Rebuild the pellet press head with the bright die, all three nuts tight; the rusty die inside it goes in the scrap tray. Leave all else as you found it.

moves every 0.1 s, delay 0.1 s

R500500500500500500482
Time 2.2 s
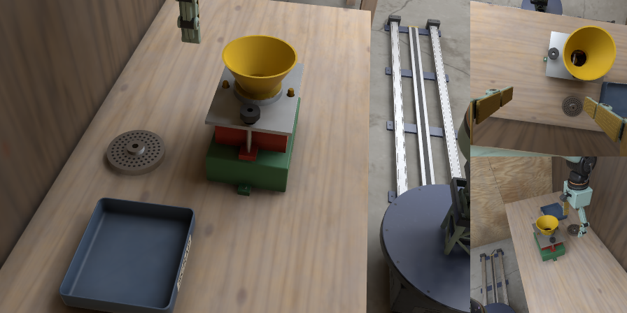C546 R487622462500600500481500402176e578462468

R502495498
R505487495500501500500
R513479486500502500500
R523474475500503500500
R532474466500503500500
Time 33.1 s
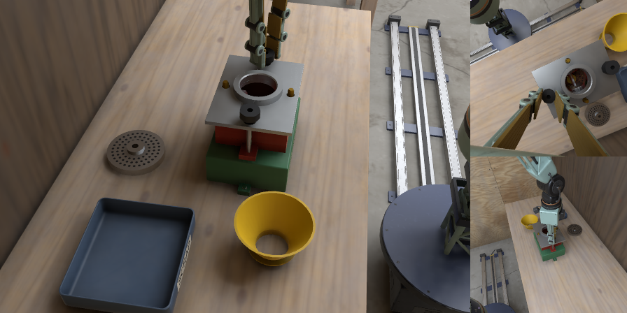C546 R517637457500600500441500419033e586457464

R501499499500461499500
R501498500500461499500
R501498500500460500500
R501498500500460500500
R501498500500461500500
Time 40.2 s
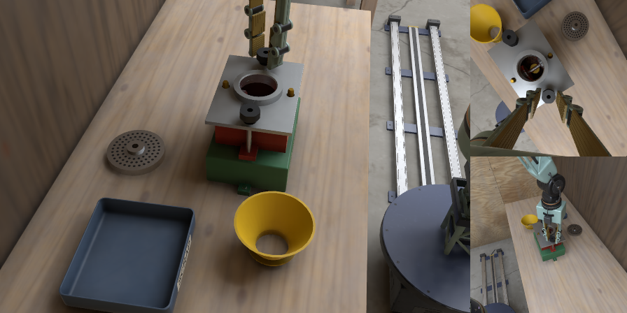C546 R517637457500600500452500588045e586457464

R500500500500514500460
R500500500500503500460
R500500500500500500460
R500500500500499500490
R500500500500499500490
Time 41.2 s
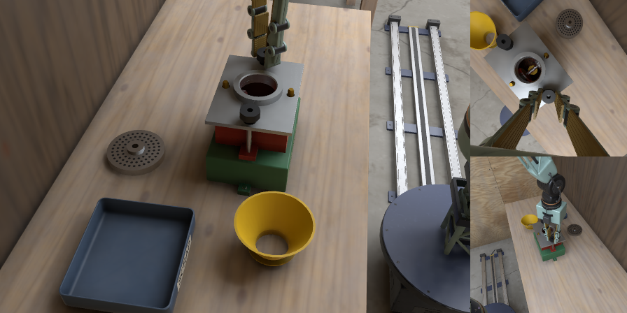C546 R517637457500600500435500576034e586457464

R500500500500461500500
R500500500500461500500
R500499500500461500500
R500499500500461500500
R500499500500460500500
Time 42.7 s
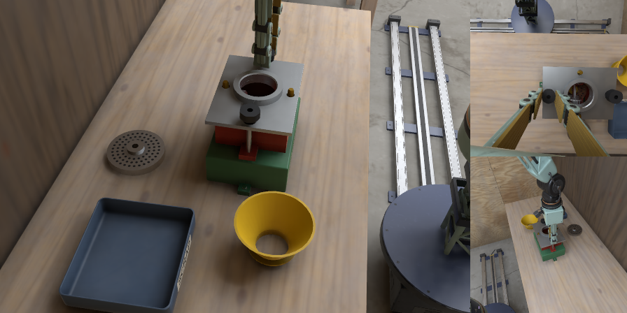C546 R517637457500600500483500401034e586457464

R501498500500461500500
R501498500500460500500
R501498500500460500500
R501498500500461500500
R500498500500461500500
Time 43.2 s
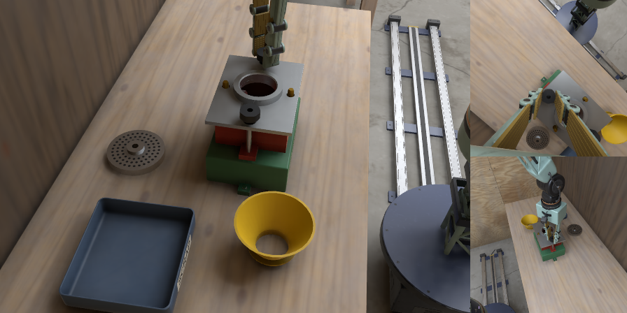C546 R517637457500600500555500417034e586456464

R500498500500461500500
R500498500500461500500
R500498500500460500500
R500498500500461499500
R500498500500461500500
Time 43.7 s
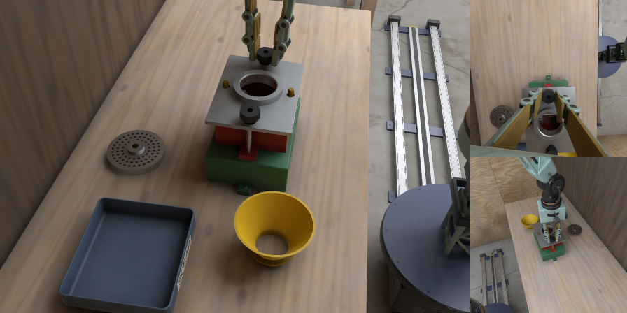C546 R517637457500600500597500477034e586456464

R500498500500461500500
R500498500500460500500
R500498500500460500500
R500498500500461500500
R500497500500461500500
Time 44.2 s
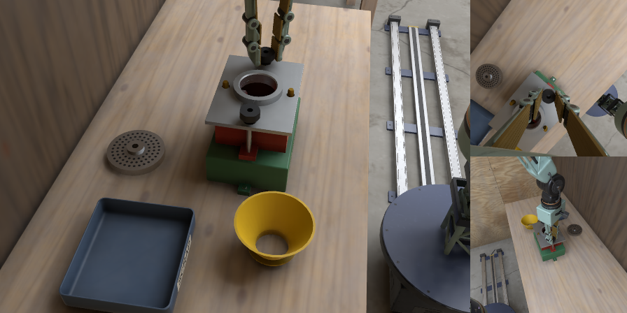C546 R517637457500600500587500550034e586456464

R500497500500461500500
R500497500500461500500
R500497500501461500500
R500497500500460500500
R500497500500470500500
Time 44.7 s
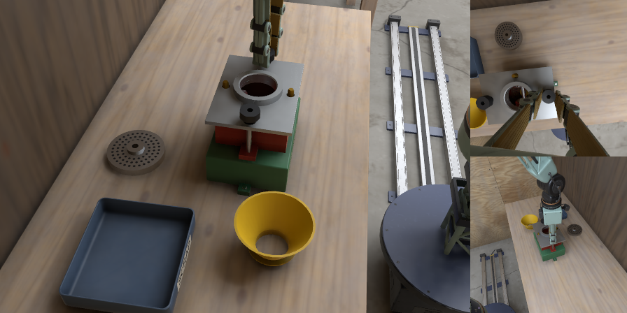C546 R517637457500600500530500596034e586456464

R500497500500486500500
hold
hold
R500497500500500500510
hold
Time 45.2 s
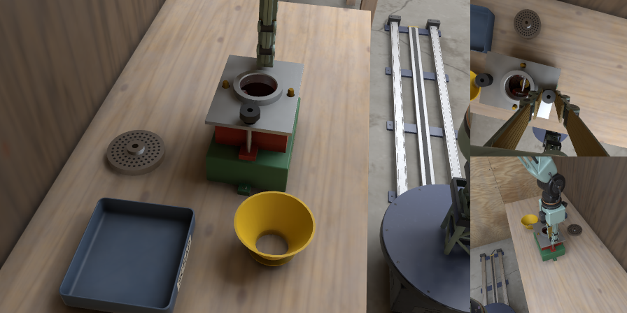C546 R517637457500600500510500600034e586456464

hold
hold
R500501500500503500500
R500501500500517500500
R500501500500532500500
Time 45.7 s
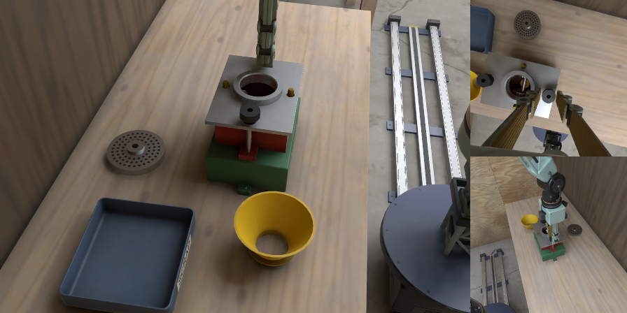C546 R517636457500600500515500599044e587456464

R500501500500539500500
R501500500500541500500
R500500500500540500500
R500501500500540500500
R500501500500540500500
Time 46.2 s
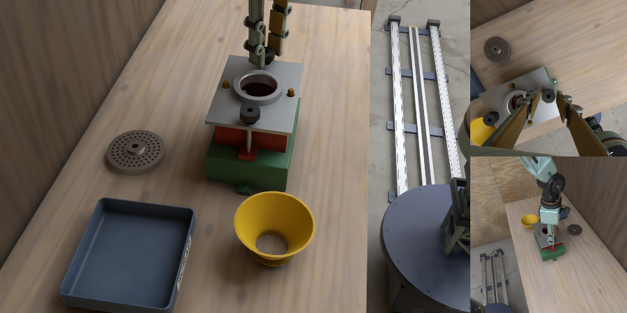C546 R517636457500600500578500563044e587456464

R500500500500540500500
R500500500500540500500
R500501500500540500500
R500501500500540500500
R500500500500540500500
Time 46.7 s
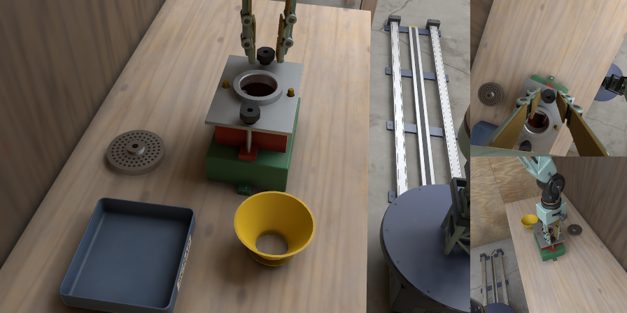C546 R517637457500600500600500491044e586456464

R500500500500540499500
R500500500500535499460
R500501500500520500460
R500500500500506500460
R500500500500500500490
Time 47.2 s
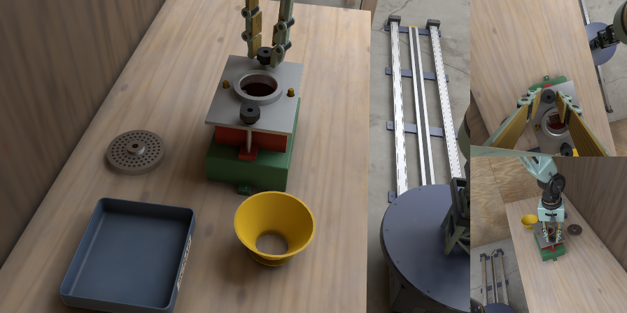C546 R517637457500600500579500439035e586457464

R500500500500499500490
R500500500500499500490
R500500500500495500500
R500500500500480500500
R500499500500465500500
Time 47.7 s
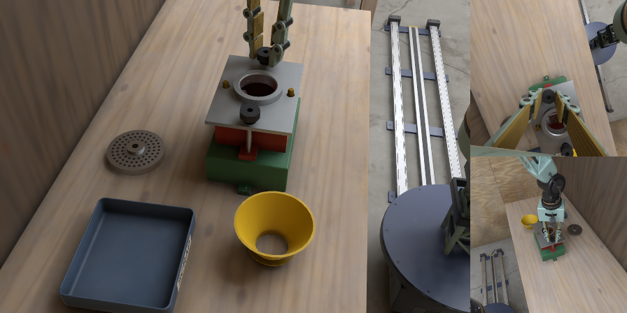C546 R517637457500600500583500445034e586457464

R500499500500460500500
R500499500500460500500
R500499500500460500500
R500498500500460500500
R500498500500460500500
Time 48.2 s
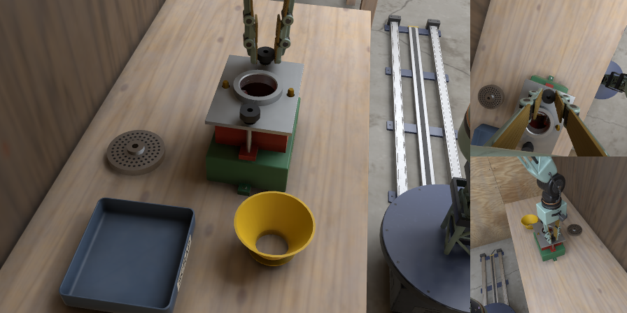C546 R517637457500600500599500517034e586456464

R500498500500460500500
R500498500500460500500
R500498500500460500500
R500497500500460500500
R500497500500460500500
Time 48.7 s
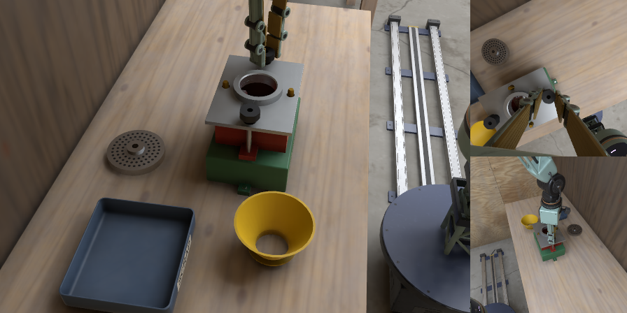C546 R517637457500600500559500581034e586456464

R501497500500460500500
R501500500500468500500
R500501500500483500500
hold
hold
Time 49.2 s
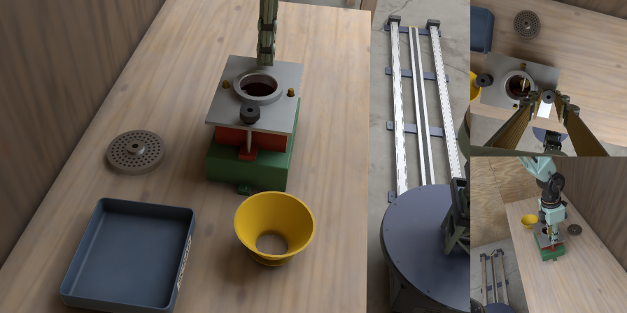C546 R517636457500600500509500600034e587456464

R500490500
R499482501500502500500
R498482509500507500500
R496490518500514500500
R494500525499524499500
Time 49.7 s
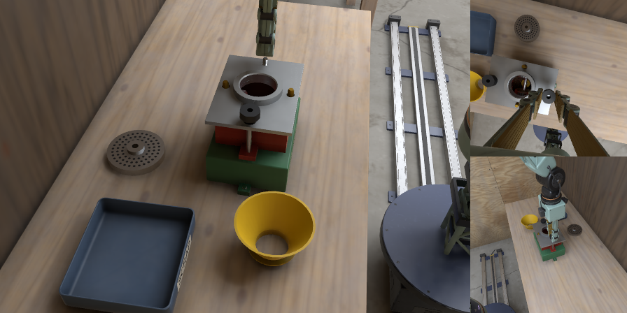C546 R517630459499600500517500599034e591453466

R493507527500532500500
R492512528501536500500
R493513527501536500500
R493514527501536500500
R494515527501536500500
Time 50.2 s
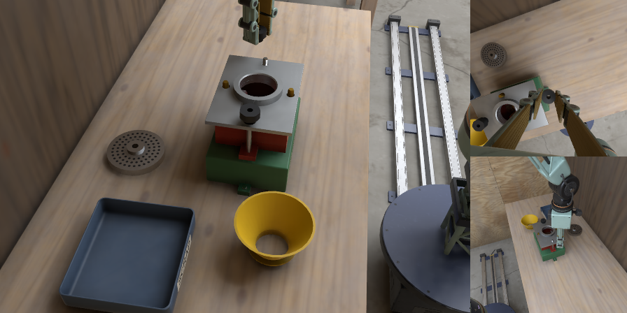C546 R513634474501600499571500570034e584457475

R494515526502536501500
R494516526502536501500
R494517525501536500500
R493517525501536500500
R493517525501536500500
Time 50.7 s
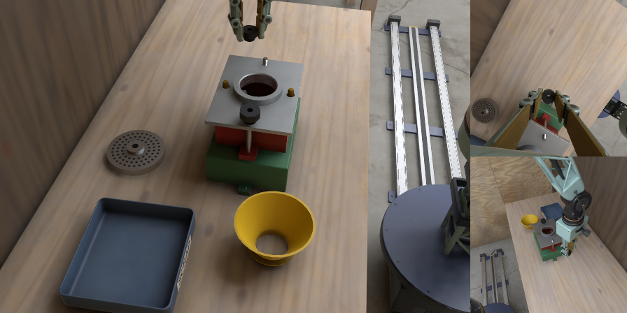C546 R509643488501600499600499508034e576464483

R494517525501536501500
R495517525501536501500
R494518524501536501500
R493518524502536500500
R494519523501535500500
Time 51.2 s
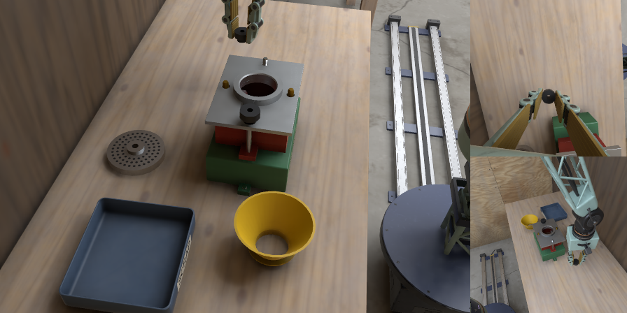C546 R506653502500600499581499442034e569471492

R494519523501536500500
R495520524501536501500
R494519523501536501500
R495519522501536501500
R494521521501536500500
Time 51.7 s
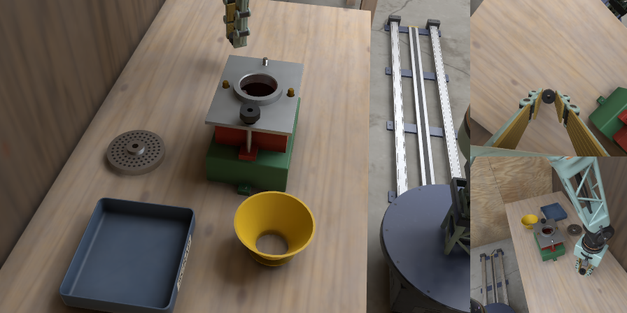C546 R502664514500600499525499403034e562480502

R495523520501534500500
R495523517501525501500
R497522512501515501500
R499516506501507501500
R500511502
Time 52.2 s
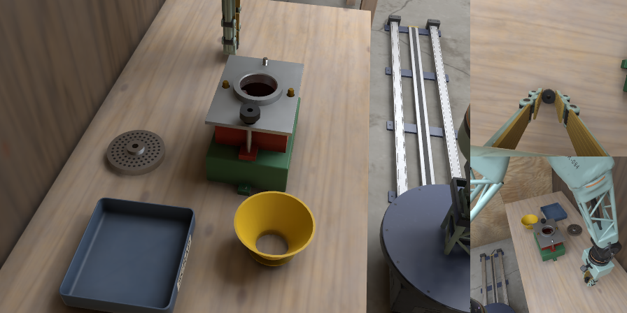C546 R500676523501600499479499402034e555489508

hold
R500501500
hold
hold
R501501500500500500513
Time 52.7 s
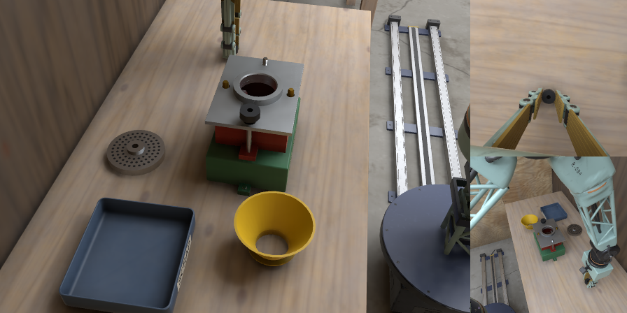C546 R500678523500600500478500402034e554489508

hold
hold
hold
R500499500
hold
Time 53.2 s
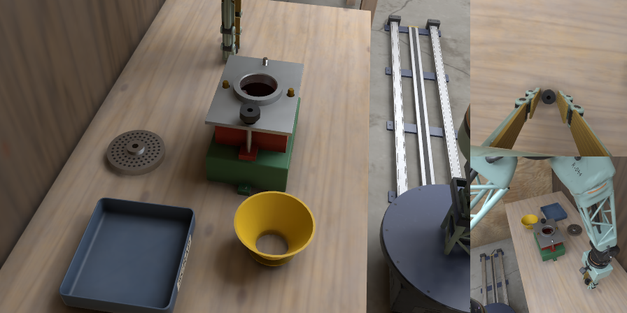C546 R500678523500600500478500402047e554489508

hold
hold
R500490500
R500477499
R501462495500505500500
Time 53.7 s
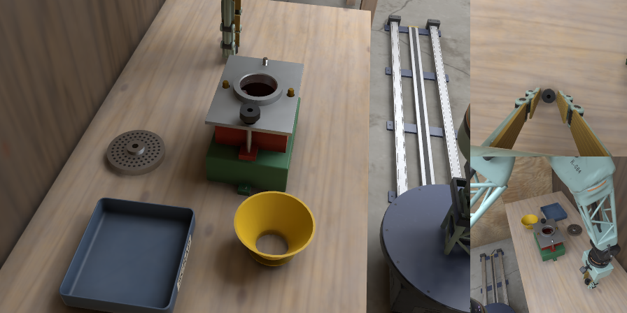C546 R500673523500600500478500402047e557486507

R501455488500512499505
R501453476500522499500
R502456465500530499500
R503463457500533499500
R503467453500534499500
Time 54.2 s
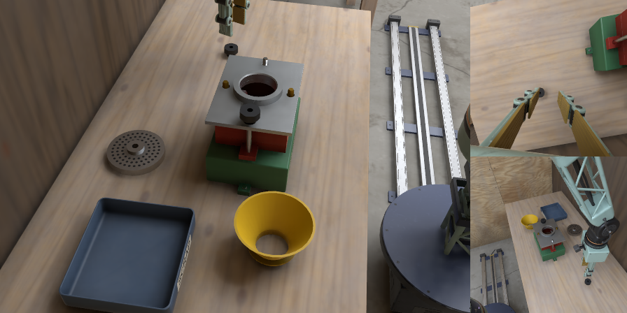C546 R501649509499600501439500421052e570470494

R503473451499533499500
R503476449499532499500
R503479449498532499500
R503481448498532500500
R503483448498531500500
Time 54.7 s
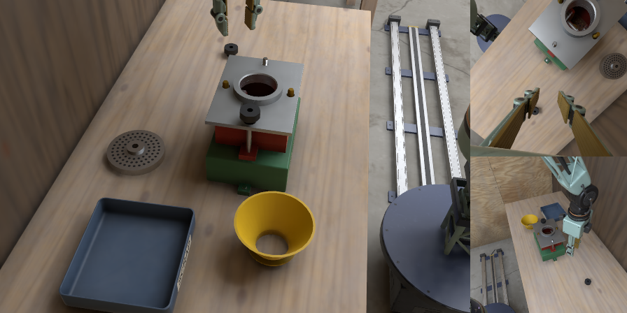C546 R503636482499600501404500471052e579461477

R503484447498531499500
R503486447498531499500
R504487446498531500500
R504488445498532500500
R503490446498532500500
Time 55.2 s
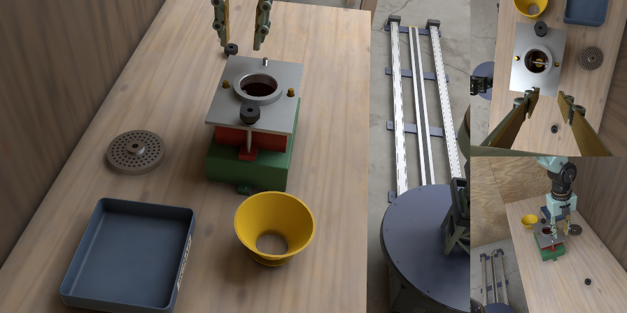C546 R506628453499600501405499530052e586457462

R503492446498531499500
R504493445498531499500
R504496443498531500500
R504499441498531500500
R503503449498525500500
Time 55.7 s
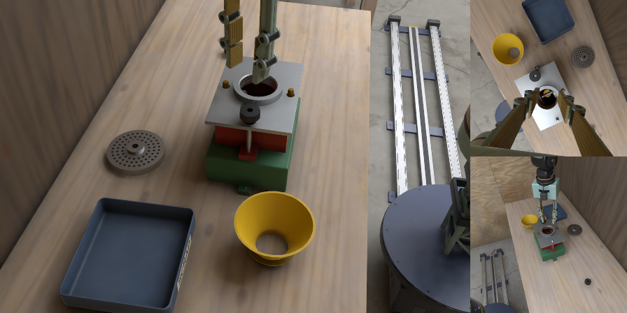C546 R508625423500600501438499578052e588457447

R502508466498513500500
R501508483498504500500
R500504493498501500500
hold
hold
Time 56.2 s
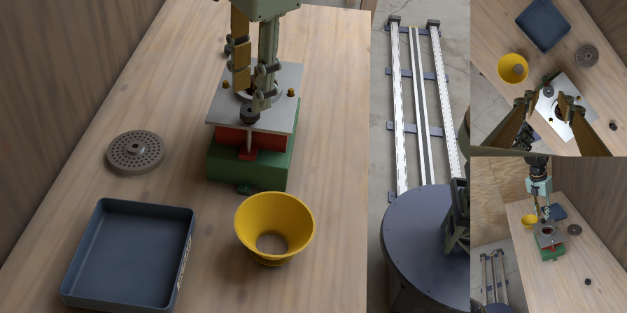C546 R509627413500600501449499586052e587459441

hold
hold
R500507500
R500514500
R500520500
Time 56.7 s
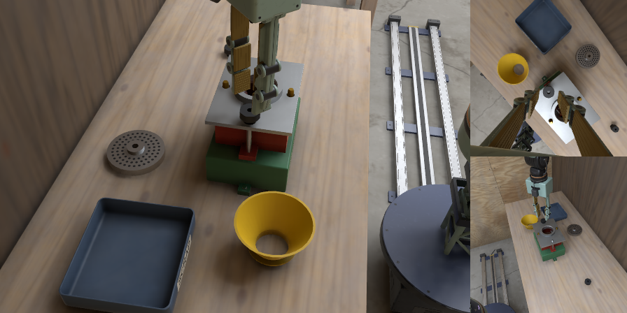C546 R509630414500600500448500586052e586460441

R500522500
R500518500
R500512500
hold
hold
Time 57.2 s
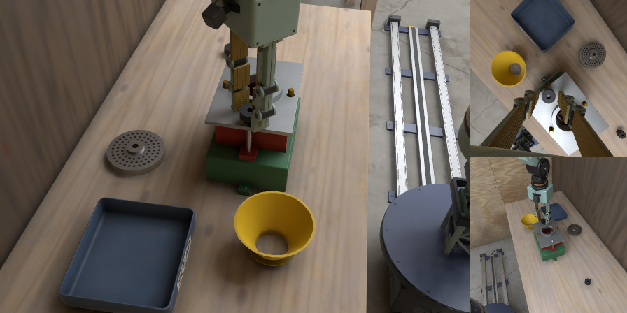C546 R509638414500600500448500586052e581464439

R500500500
R500500500500500500460
R500500500500500500460
R500500500500500500460
R500500500500500500460
hold
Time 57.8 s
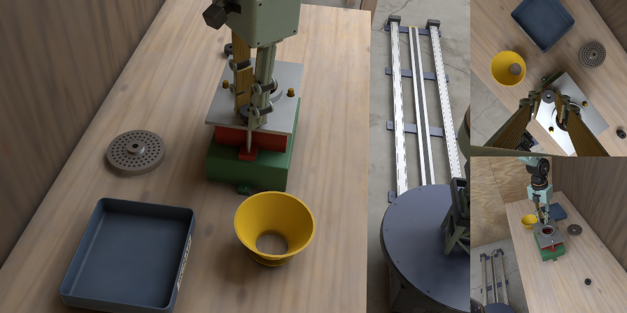C546 R509638414500600500448500586034e581464439

hold
hold
hold
R499500500500483500500
R499500500500467500500
R500500500500461500500
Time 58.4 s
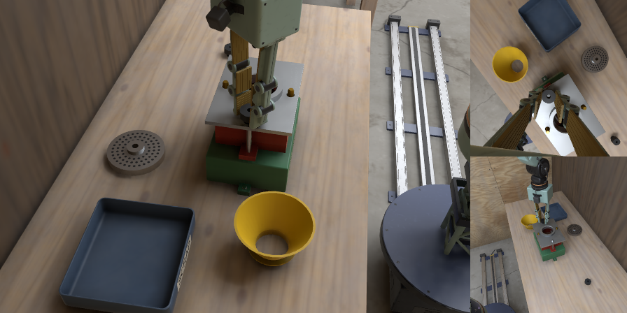C546 R509638414500600500429500570033e581464439

R500500499500460500500
R500500499500460500500
R500500500500461500500
R500499500500461500500
R500499499500461500500
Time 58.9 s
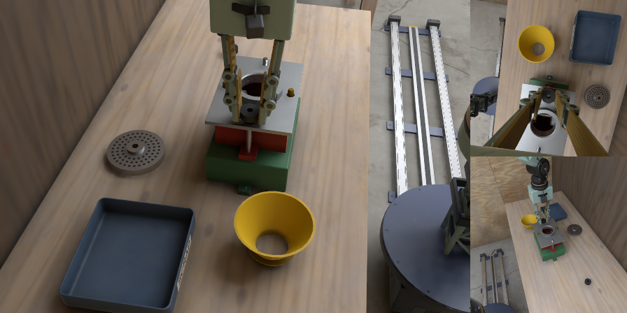C546 R509638414500600500400500502033e581464439

R500499499500461500500
R500499499500461500500
R500499499500460500500
R500499499500461500500
R501499499500461500500
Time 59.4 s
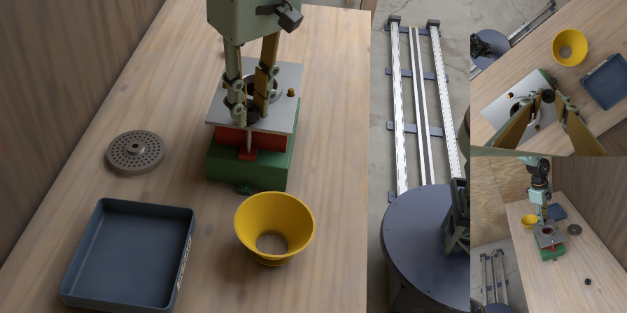C546 R508638414500600500425500433033e581464440

R501499500500461500500
R501499500500461500500
R501499500500460500500
R501499499500460500500
R501499500500461500500
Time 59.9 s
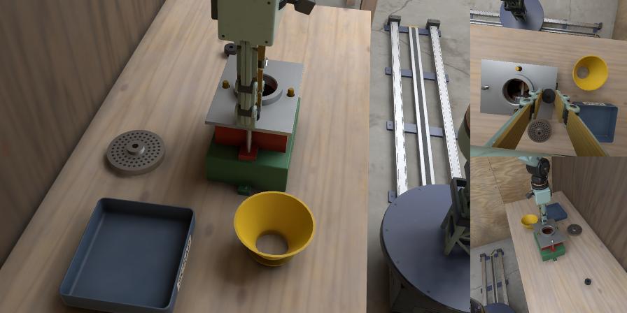C546 R508638414500600500492500400033e581464440

R501499500500461500500
R501498500500461500500
R501498500500461500500
R501498500500461500500
R501498500500460500500
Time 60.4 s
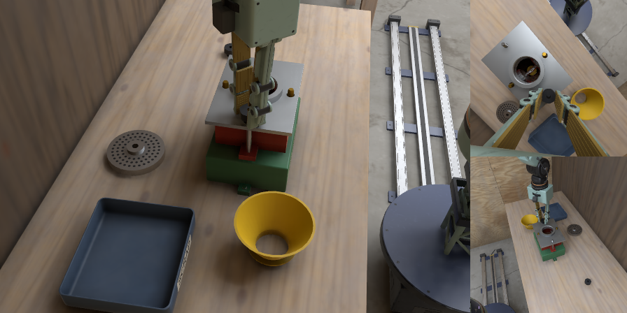C546 R508638413500600500562500421033e581464440

R501498500500460500500
R501498501500461500500
R501498501500461500500
R501498501500461500500
R500498501500461500500
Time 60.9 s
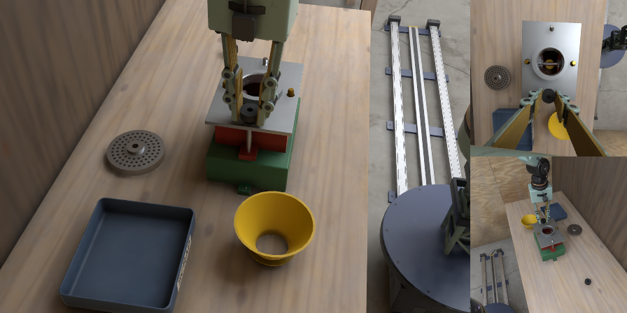C546 R508638413500600500599500485033e581464440

R500498501500461500500
R500498501500461500500
R500498501500460500500
R500498501500460500500
R500497501500461500500
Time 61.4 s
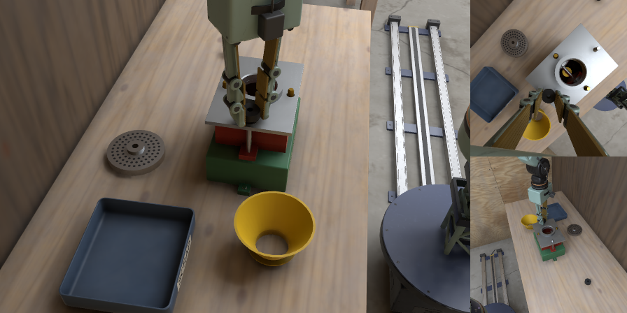C546 R509638413500600500582500557033e581464440

R500497501500461500500
R500497501500461500500
R500497501500461500500
R499497500500461500500
R499497500500461500500
